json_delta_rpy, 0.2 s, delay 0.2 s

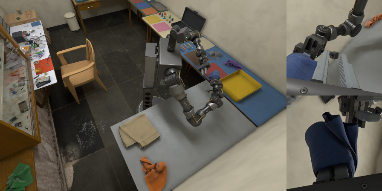R 507 -53 1078, 12 99 8, -89 7 44, 4. L 415 -14 1064, -11 -99 -1, -64 8 -76, 19. Base. Camera -115 -977 2038, -3 56 -83, 100 7 1

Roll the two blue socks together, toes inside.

{"left": {"position": {"x": 2.6, "y": 23.5, "z": 2.2}, "rotation": {"roll": 0.3, "pitch": 4.8, "yaw": 0.0}, "grip": 0.54}}
